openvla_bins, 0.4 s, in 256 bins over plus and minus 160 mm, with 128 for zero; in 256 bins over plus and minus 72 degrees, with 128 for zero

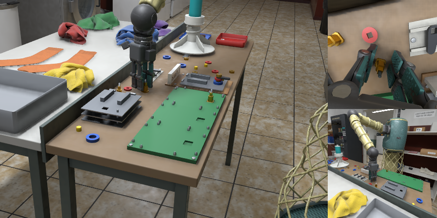R -77 -94 1338, -5 90 43, 71 -27 65, 32. Camera 515, 5 -90 -42

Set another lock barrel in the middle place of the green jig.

128 130 128 128 128 128 73
